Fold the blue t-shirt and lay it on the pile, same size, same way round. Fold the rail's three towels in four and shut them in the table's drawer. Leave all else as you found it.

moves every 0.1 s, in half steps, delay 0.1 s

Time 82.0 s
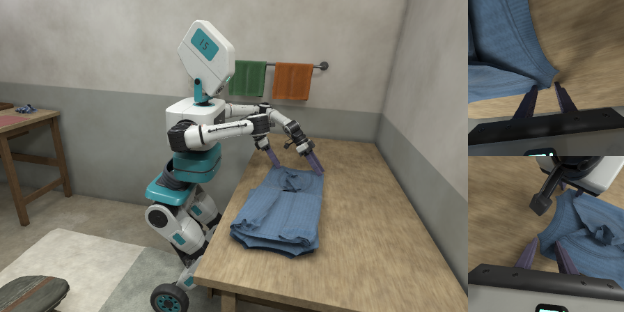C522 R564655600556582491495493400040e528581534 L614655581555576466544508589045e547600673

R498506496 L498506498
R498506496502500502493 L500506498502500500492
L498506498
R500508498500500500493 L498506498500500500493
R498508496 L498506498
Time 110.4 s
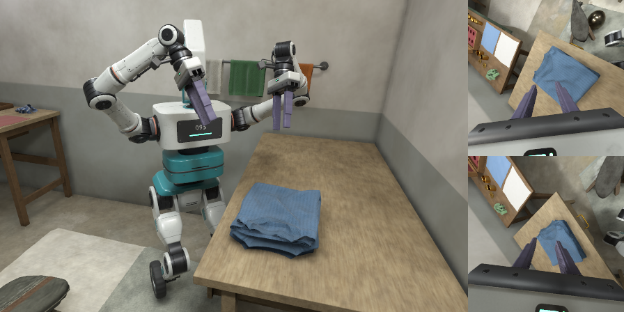C522 R485560462544585471461547579049e395547488 L544573489498590456458539582049e572557571

L555560517514496501500
L551560515514496501500
L549562515514496499500
L545562515514496499500
L541562512512496501500
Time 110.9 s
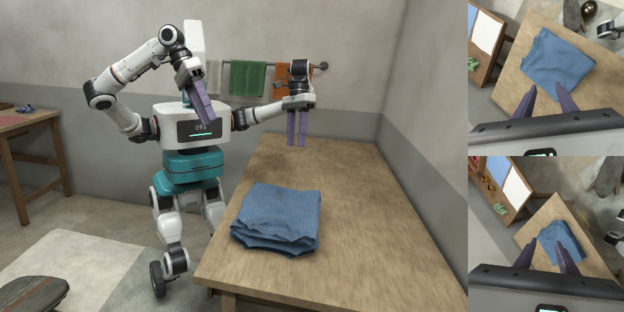C522 R485560462544585471461547579049e395547488 L560591494499595470454526585049e579566576

L539564510512496501500
L537564510512494501500
L534564508514494501500
L532568508516496499500
L532574506516498499500
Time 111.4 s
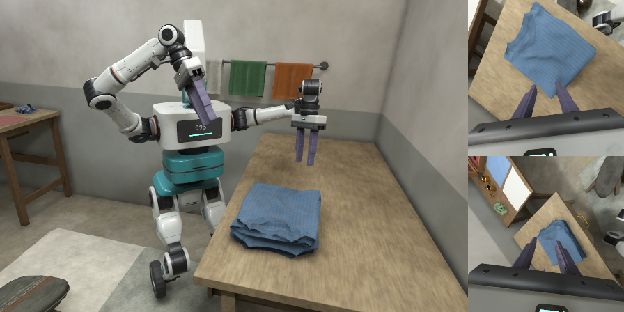C522 R485560462544585471461547579049e395547488 L569608497499598481451516585049e582572577

L530578506516496499500e503518490
L526578506518496499500
L518568503518496499500
L514558503516496499500
L506532500
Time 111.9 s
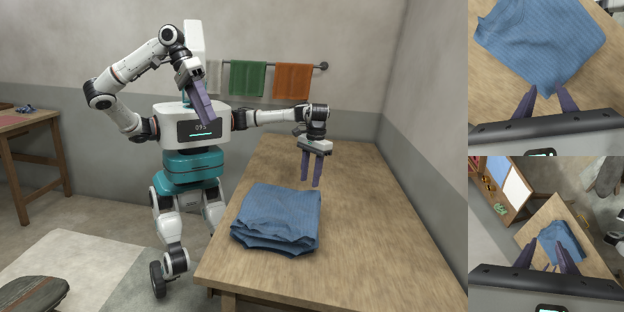C522 R485560462544585471461547579049e395547488 L576628498500600498448502585049e582578573

R500500500 L502510500502500500500
hold
hold
L500516500
L500534500
L500540500
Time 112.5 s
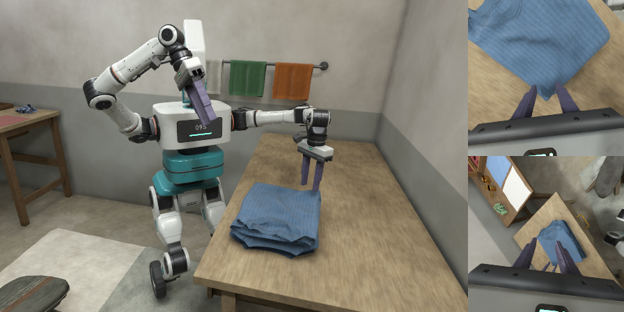C522 R485560462544585471461547579049e395547488 L576632498500600500448500585049e582580572

L500534500
L500530500
L500526500
L500518500
L500512500
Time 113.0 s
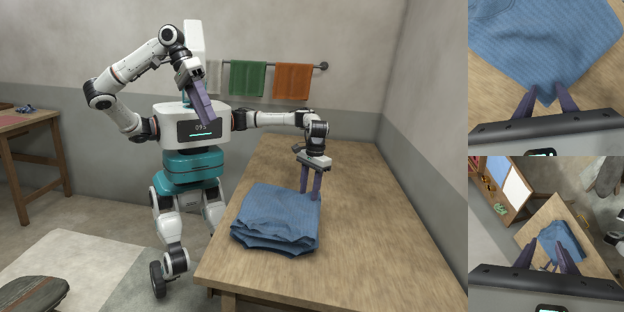C522 R485560462544585471461547579049e395547488 L576641498500600500448500585049e583584573

L500506500
hold
hold
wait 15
L500506500
L500510500
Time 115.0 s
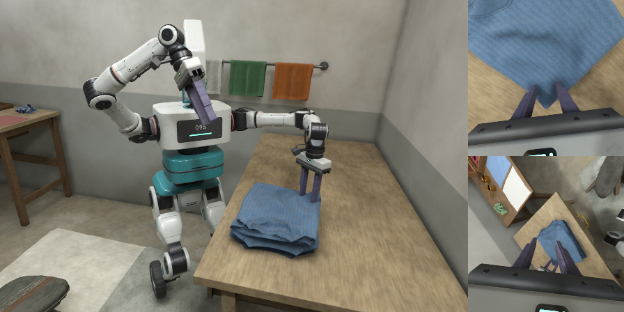C522 R485560462544585471461547579049e395547488 L576643498500600500448500585049e583585573

L500510500
L500508500
hold
L500504502
L500504502
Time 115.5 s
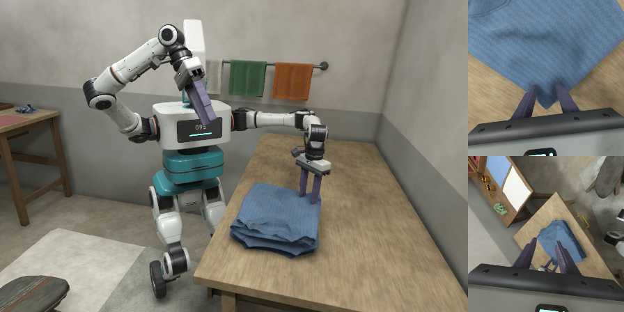C522 R485560462544585471461547579049e395547488 L576644498500600500448500585049e583585573

hold
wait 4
L500490500
L500474500
L500462500
L500456500
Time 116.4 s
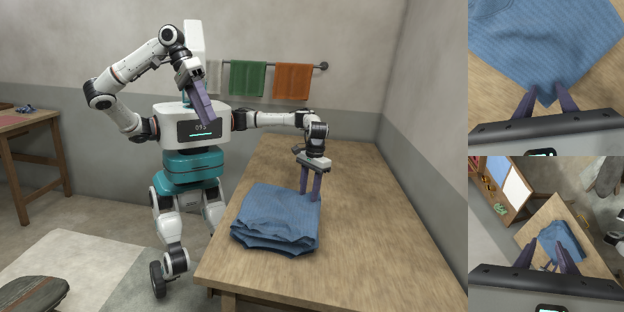C522 R485560462544585471461547579049e395547488 L577640498500600500448500585049e583584573

L498452500
L498448500
L496444500494502500500
L490438497486502499500
L482432497482502501500e503472522
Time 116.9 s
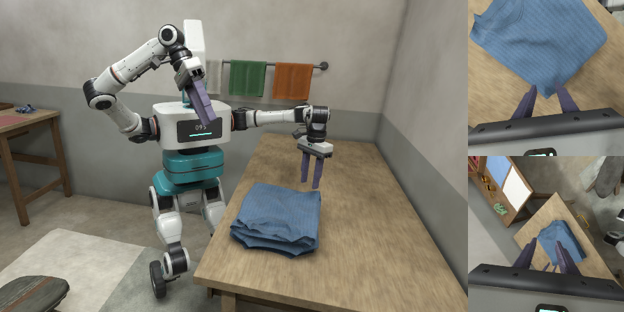C522 R485560462544585471461547579049e395547488 L576626498500600496448503586049e582579572

L476426497482504501500
L472424494482504499500
L470428492484504499500
L468432492486504501500
L466434492486504501500
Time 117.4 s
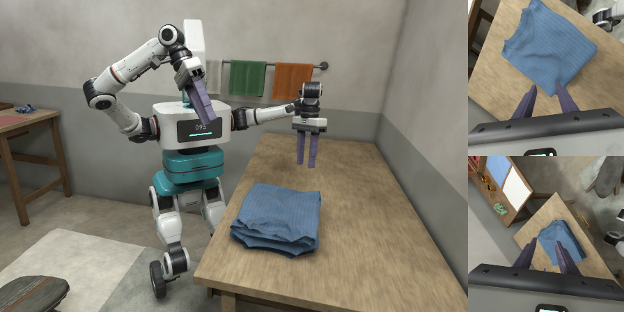C522 R485560462544585471461547579049e395547488 L569606497500598480451518585049e582572577

L464436492486504499500
L461436490488504499500
L459438488488504499500
L457438485488504499500
L453438485488504501500
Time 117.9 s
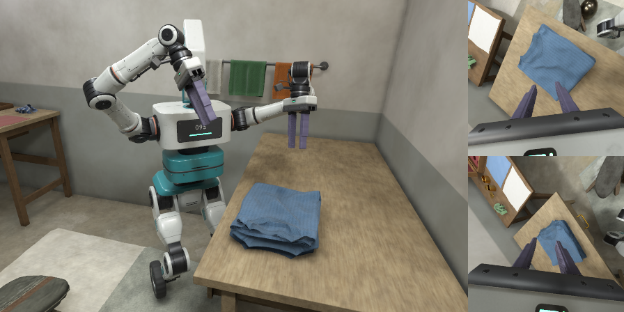C522 R485560462544585471461547579049e395547488 L558588494500595468455529584049e579566576

L449440483486504501500
L447440483486504499500
L445442483488506499500e475464488
L441442480488504499500
L439444478486504499500
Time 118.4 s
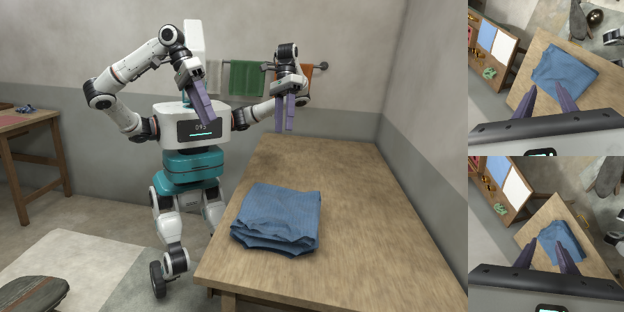C522 R485560462544585471461547579049e395547488 L543572489498590457458539582049e573557572

L435446478486504499500
L439450478488504501500
L463468488492502500500
L488490495
hold
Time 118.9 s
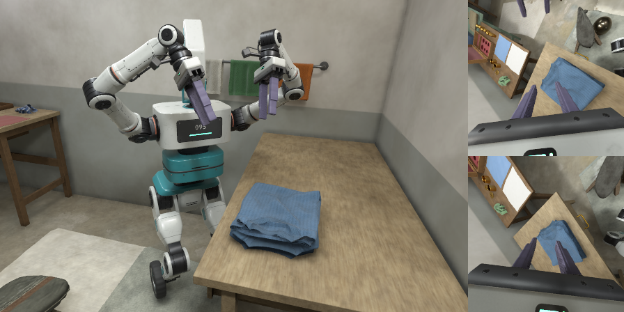C522 R485560462544585471461547579049e395547488 L530560484498585448461547579049e565550567

hold
hold
R500494500 L500494500
R500484500e502484500 L500484500e502484502
R500470500e500468500 L500472502e504470502
R500460500e500460500 L500460502e502462502
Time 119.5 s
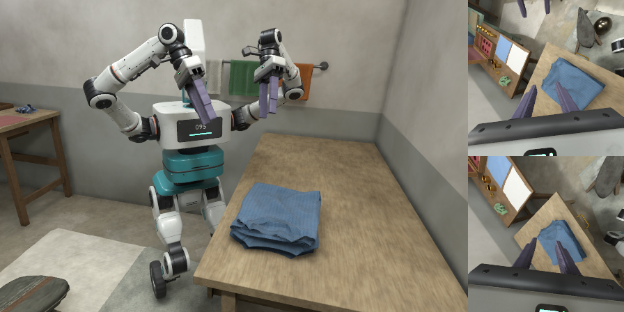C522 R485558462544585471461547579049e395545488 L530558484497585448461547579049e565548567

R500454500e504458502 L500454500e496458500
R500452500e506456502 L500450498e494456498
R500456502e504458502 L500456500e498458500
R500460500e502460500 L500460500e502462502
R500464500e500462500 L502464500e504464500
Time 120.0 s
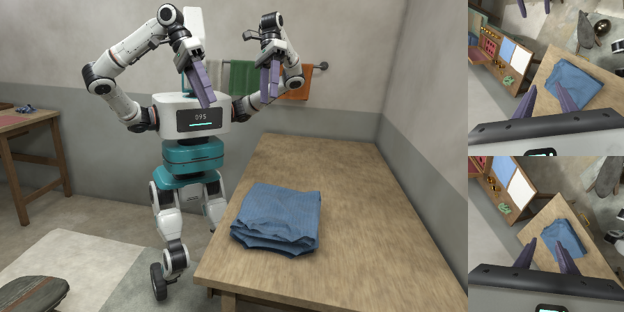C522 R485546462544585471461547579049e396534488 L530546484497585448461547579049e564536567

R500464500e500460500 L500464500e502462500
R500460500e500460500 L500460500e500460500
R500460500e500460500 L500460500e502460502
R500462500e500460500 L500462500e502462502
R500462500e500462500 L500462500e502462500
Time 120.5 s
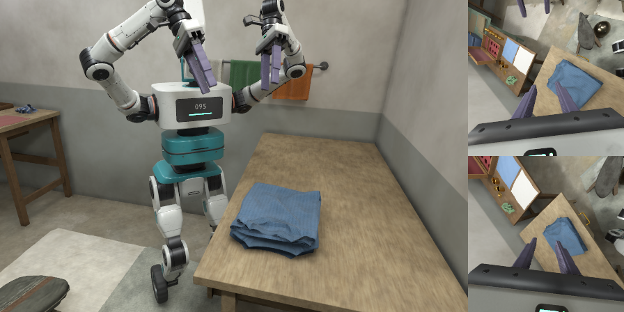C522 R485535462544585471461547579049e396522488 L530535484497585448461547579049e564525567

R500460500e500460500 L500460500e502462500
R500460500e502460500 L500460500e502460500
R500460500e500460500 L500460500e500460500
R500460500e500460500 L500460500e500460500
R500462500e500460500 L500460500e502460502
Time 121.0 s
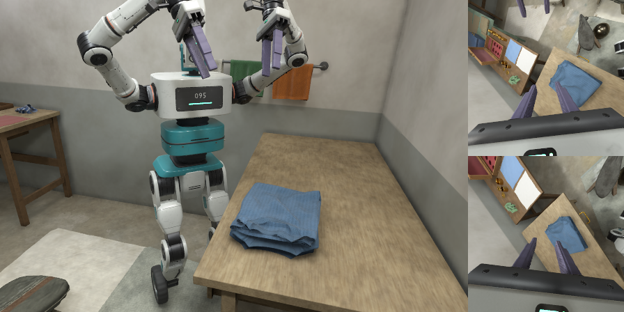C522 R485524462544585471461547579049e396511488 L530524485498585448461547579049e564514567

R500466500e498462498 L500464500e504462502
R500474500e494466496 L500474500e508468502
R500484500e496478498 L500486498e506480502
hold
L500498500
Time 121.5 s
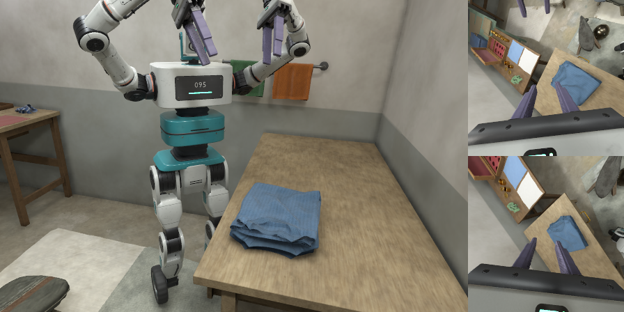C522 R485516463543585471461547579049e395502488 L530516484498585448461547579049e565505568

hold
hold
R500498500
hold
B500500503
B500500508
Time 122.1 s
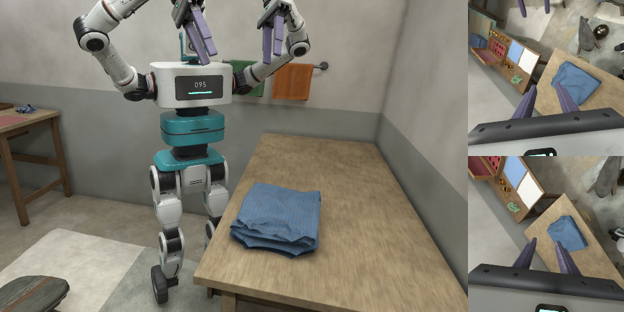C522 R485516462544585471461547579049e395502488 L530516484498585448461547579049e565505568

B500500512
B500500516
B500500520
B500500524
B500500529
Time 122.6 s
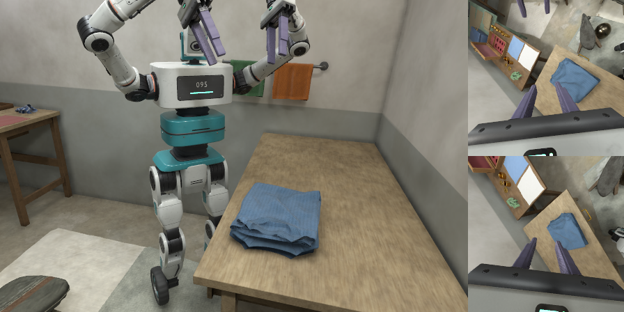C522 R491516464545585473457547577049e400502485 L535516489500585448457547577049e566505574

R502500500 L502500502 B500500533
B500500536
B500500540
B500500544
B500500548
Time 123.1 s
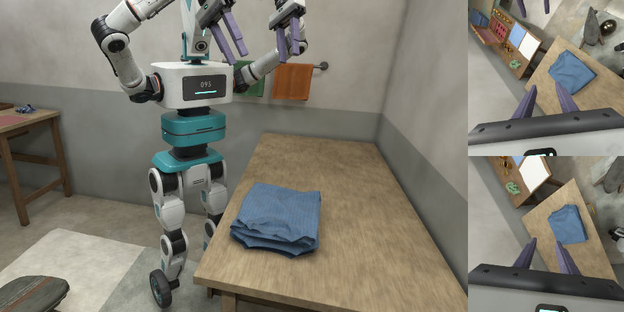C522 R507516470548585479447547571049e414502479 L547516500507585448447547571049e567505589

R502498502 B500500551
B500500555
B500500558
B500500561
B500500564
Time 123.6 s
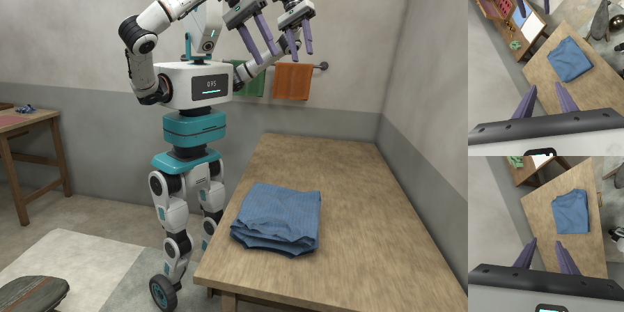C522 R529515484551585489434547559049e436502474 L562516521517585451434547558049e564505612

B500500567
B500500569
B500500572
R500500500500498500500 L500500502 B500500574
B500500576
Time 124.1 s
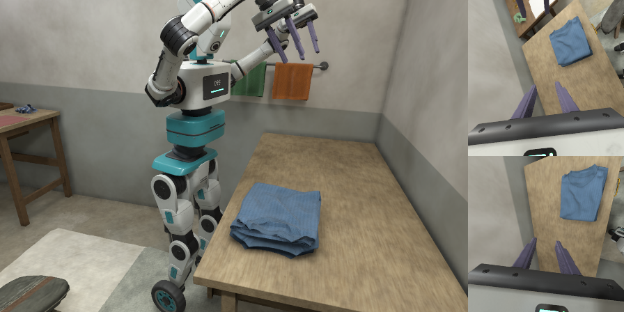C522 R553515508552585503421547540049e466502473 L575516552529585457421547539049e553505640

R500500502500500500500 B500500578
B500500580
B500500581
B500500582
B500500583
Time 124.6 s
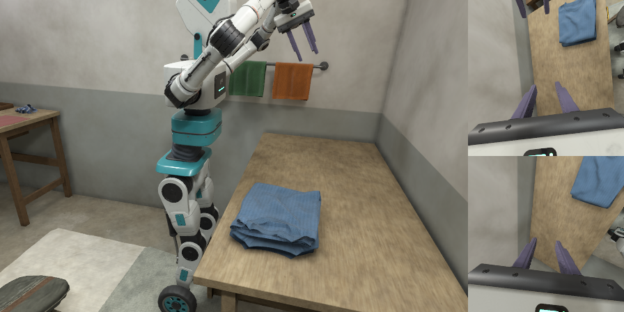C522 R572516542549585519413547514049e499502483 L579516591541585468413547514049e532505668

B500500585
B500500585
B500500585
B500500585
L500498500 B500500586
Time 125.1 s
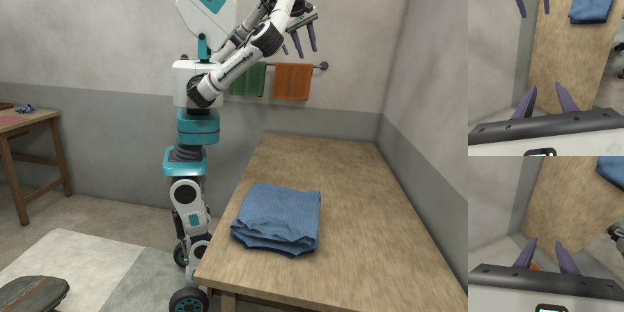C522 R579516583540585533413547485049e530502504 L571516632549585483413547485049e501505690

B500500586
B500500585
B500500584
B500500583
B500500582
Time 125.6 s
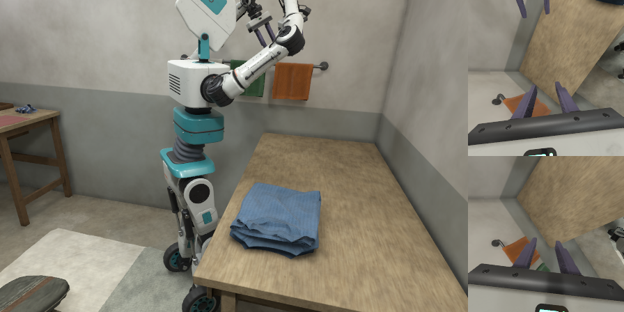C522 R573516625527585545423547457049e552502534 L549515668552585500423547457049e465505700

B500500581
B500500580
B500500578
B500500576
B500500573
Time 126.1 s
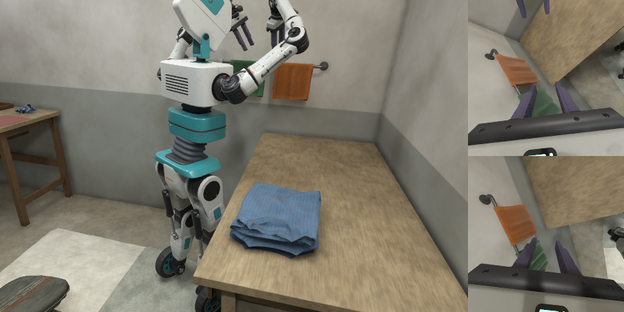C522 R553516663511585551442547434049e564502574 L516515696549585517442547434049e422505697

B500500571
B500500569
B500500567
B500500564
B500500560
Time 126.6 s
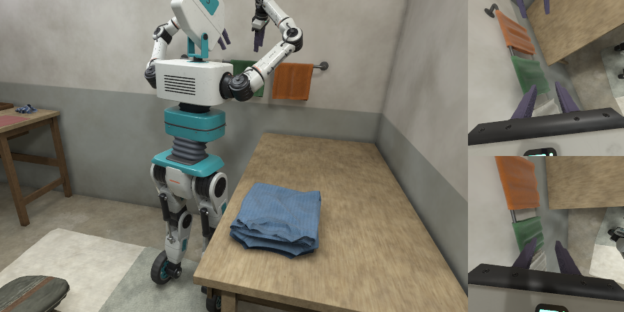C522 R529516687497585552461547421049e563502603 L484515709543585530461547421049e394505685

R502500498 B500500557
B500500554
L502500500 B500500551
B500500547
B500500543
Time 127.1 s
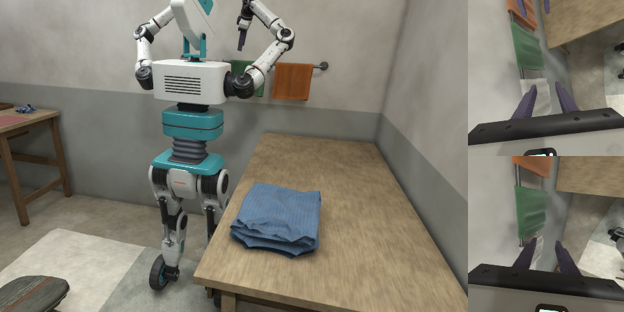C522 R506516701486585550479547414049e558502626 L457515713536585538479547414049e375505671

B500500540
B500500536
B500500532
B500500528
B500500524
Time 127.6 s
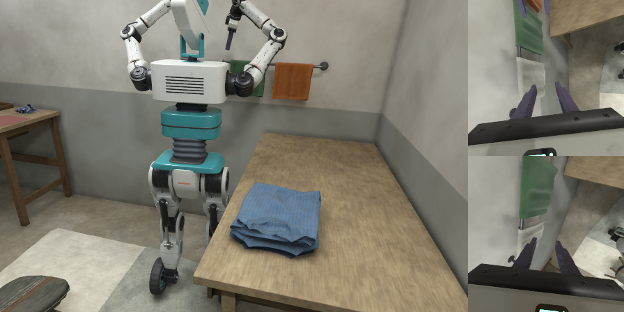C522 R491516707479585548490547412049e552502637 L441515713530585542490547412049e366505662

R502500500 L502500500 B500500519
B500500515
B500500511
B500500507
hold
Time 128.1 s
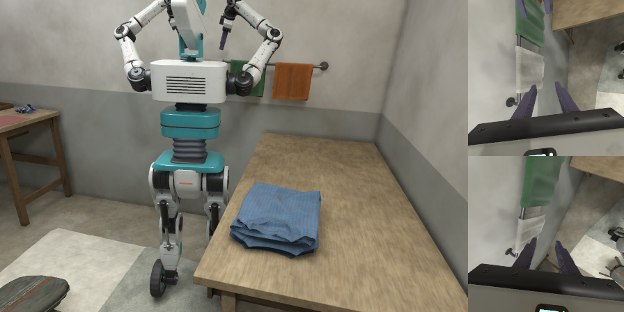C522 R482516710476585546497547412049e549502644 L432515712527585544497547412049e361505656

hold
hold
B504500500
B514500500
B528500500
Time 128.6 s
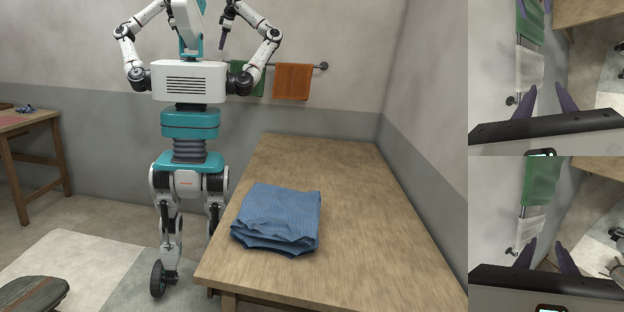C522 R482515710476585546497547412049e549502645 L432515712527585545497547412049e361505656

B542500500
B552500500
B557500500
B557500500
B553500500
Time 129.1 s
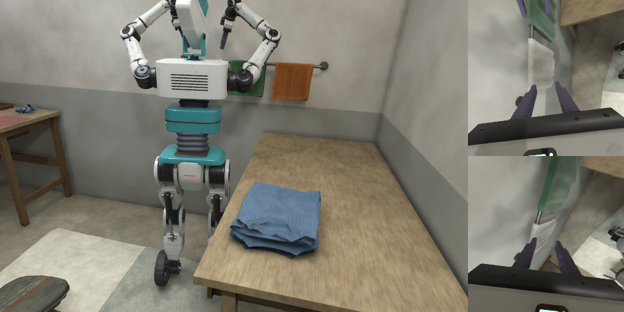C522 R483516734476585546497547412049e550502668 L433515736527585545497547412049e362505679

B544500500
B532500500
B518500500
hold
hold
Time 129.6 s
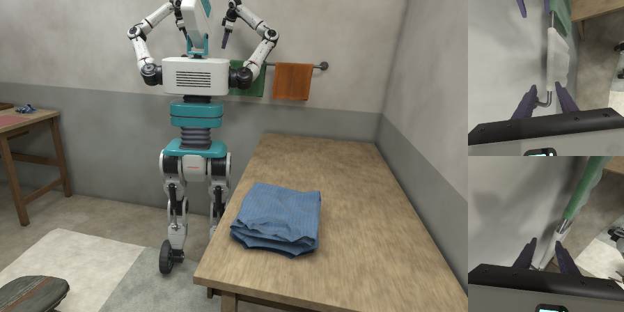C522 R484516756476585546497547412049e550502690 L434516758527586544497547412049e363505701

hold
hold
hold
hold
hold
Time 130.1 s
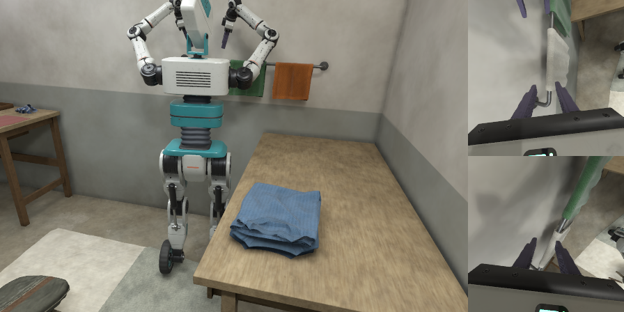C522 R484516755476585546497547412049e550502690 L434516757527585545497547412049e363505700

R483502491496506500503 L490502503496506500503
R467506486492512502504 L481506511492512502504
R461510488490512501500 L477512515490512501500
R469514490490512501500 L481514511490512501506
R476516493490514501500 L487516511490514501500
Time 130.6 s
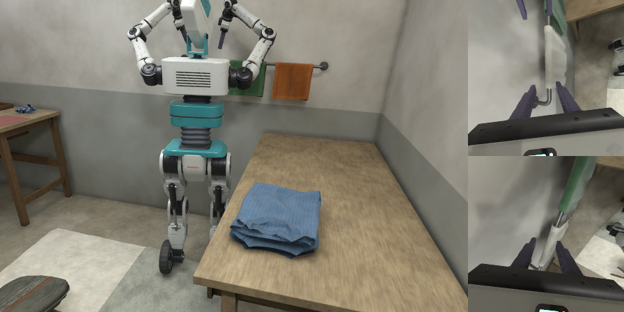C522 R478517753478587543491543410053e546500691 L430517759529588538491543410053e363507702

R480518495490514501503 L491518512490514501500
R484522497490512501500 L493522512490512501500
R490524499490510501500 L495524512490510501500
R498526502494506502500 L499528512494506502500
R502530506 L503532512
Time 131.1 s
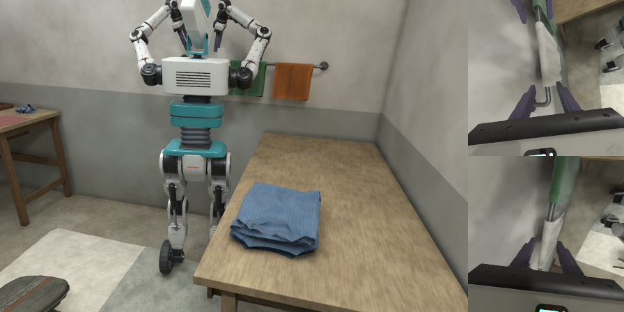C522 R473523752482591537479533408056e541500694 L428523762532591525479533408055e365510706

R503536512500500500500 L503534512
R503538514 L501536512
R501524510 L502524508
R500508504
hold
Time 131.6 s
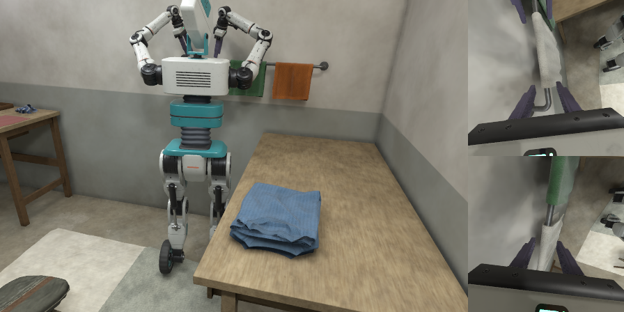C522 R473531754482591537478533408056e543503696 L428531765532591525478532408055e363514707

hold
hold
hold
R512506499 L508506500
R520512497 L514514499
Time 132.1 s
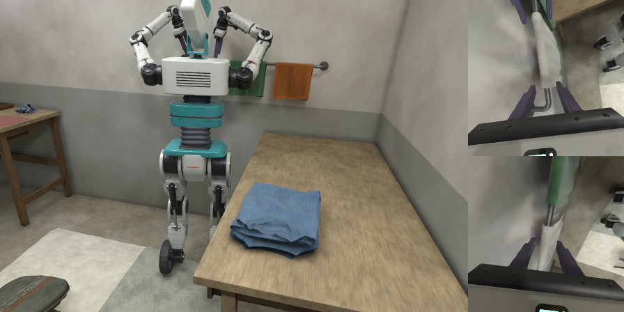C522 R473531754482591537478533408056e543504696 L429531765532591525478533408055e363514707

R520516499 L516518501
R516516503 L512516503
R510518505 L508518504
R504520504 L504520506
R504520506 L504520506
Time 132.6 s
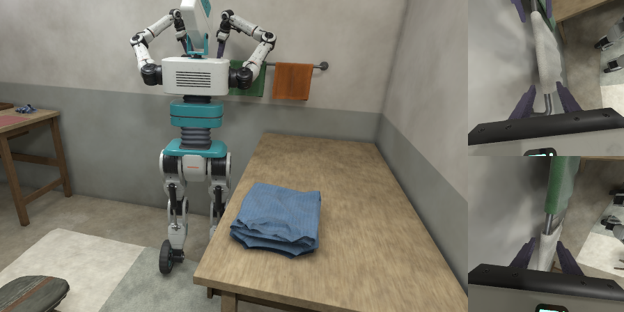C522 R478536755482591537478533408056e548507695 L432536766532591525478533408055e363517708

R504520506 L504520506
R504522506 L502522508
R502520508 L502522508
R500514506 L502514504
hold
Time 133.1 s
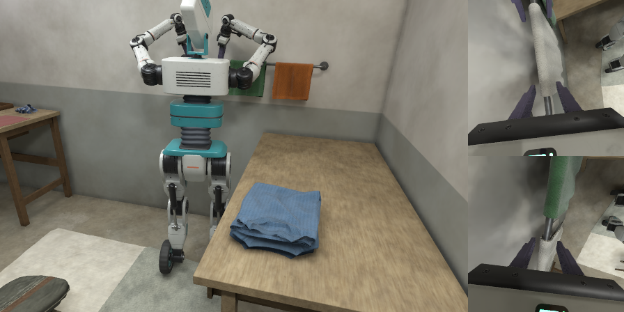C522 R478541757482591537478533408056e550509696 L433541767532591525478533408055e362519709

hold
R500498498500500500496 L500500500500500500496
L500500500
hold
hold
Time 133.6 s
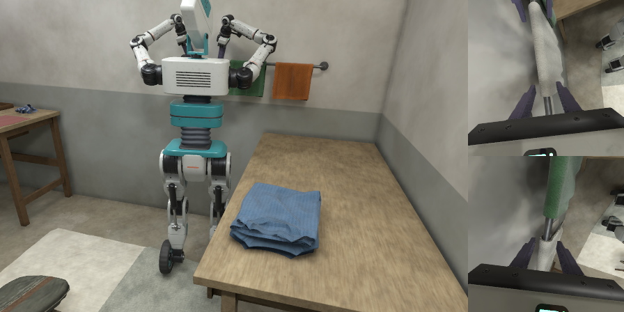C522 R478541756482591537478533408056e550509696 L433542767532591525478533408051e362519709

L500500500500502500496
R500500500500500500496
L500500500500500500496
R500500500500500500496
L500500500500500500496
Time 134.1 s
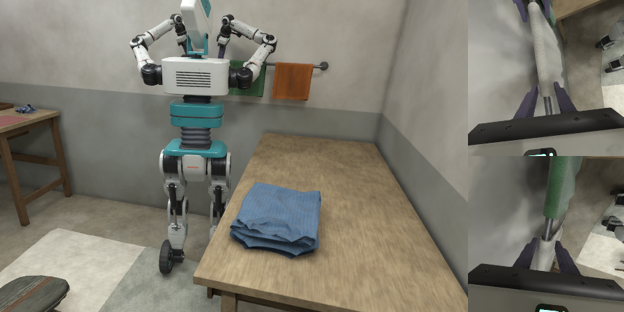C522 R478541756482591537478533408044e550509696 L433541767532591525478533408043e362519709

R500500500500500500496
L500500500500500500496
R500500500500500500496
L500500500500500500496
R500500500500500500496
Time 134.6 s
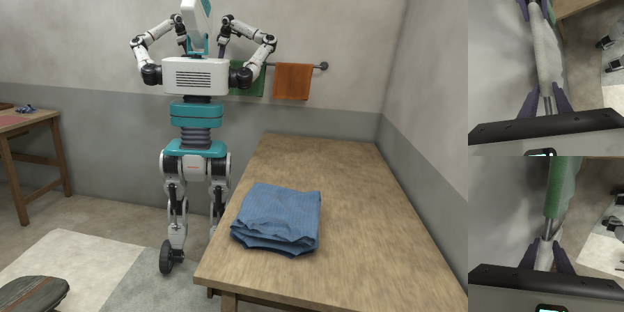C522 R478541756482591537478533408036e550509696 L433541767532591525478533408031e362519709

L500500500500500500496
R500500500500500500496
L500500498500500500496
R500500498500500500496
L498500496500500500496
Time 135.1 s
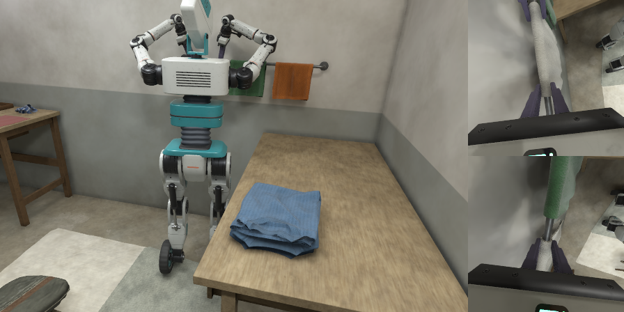C522 R479541757482591537478533408026e550509696 L433541768532591525478533408025e362519709

R500502496498500500496
L500500496500500500496
R498502496500500498496
hold
hold
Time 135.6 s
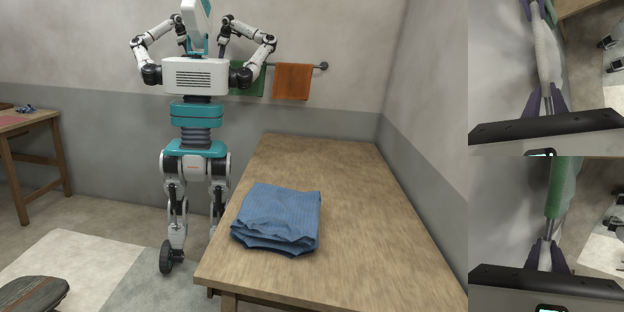C522 R479541757482591537478533408023e550509696 L433541768532591526479534408024e362519709

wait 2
R498498494 L498498496
R498496494 L498494494
R498494492 L498492494
R498490492 L498490494
R498488492 L498488492
R496488492500500502506 L498488492
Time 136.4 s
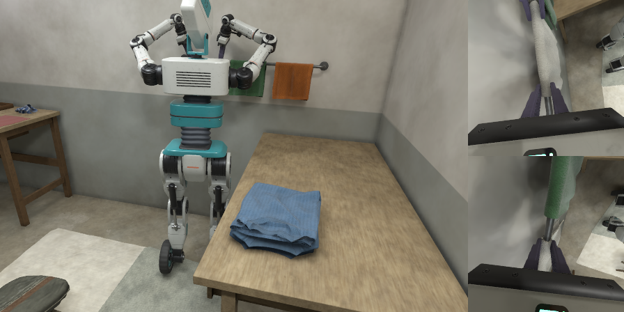C522 R479541757483591537478533408023e550509696 L433541768532591525479533408024e362519709

R496488492 L498488492500502500506
R496490492 L498490492
R496490492 L498492494498500500506
R498492492498500500506e496490494 L498494494498500500506
R498494494498500500506 L498494496500500500506
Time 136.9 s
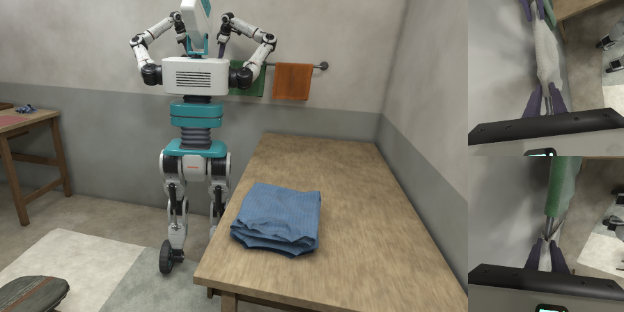C522 R478538756482591538478533408021e549508696 L432538767533591525478533408021e362518709

R498496496498500500506 L498496496500500500506
R498496496498500500506 L500494498498500500506
R498496498500500500506 L500494498498500500506
R500494498500500500506 L500494498500500500506
R500492498500500500506 L498492498502500500506
